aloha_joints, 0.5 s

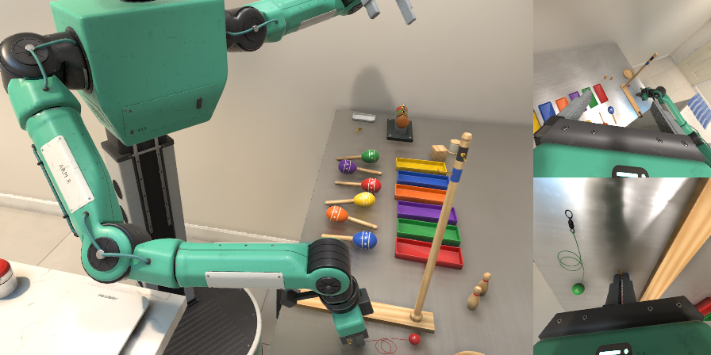R joints 50 3 -52 64 -136 77 168, 700 54 15, 18 29 -94, -82 57 2, 4. L joints 14 95 28 132 97 -76 -129, 449 366 520, 73 -19 -66, -5 -97 22, 110. Torso joints 738. Camera 989 -398 703, -66 53 -54, 63 78 0
[0.245, 1.656, 0.497, 2.308, 1.697, -1.321, -2.255, 1.00, 0.865, 0.050, -0.911, 1.112, -2.379, 1.336, 2.935, 0.04, 0.738]

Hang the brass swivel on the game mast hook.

[0.245, 1.657, 0.497, 2.308, 1.698, -1.321, -2.255, 1.00, 0.854, 0.077, -0.919, 1.173, -2.381, 1.304, 2.886, 0.00, 0.738]
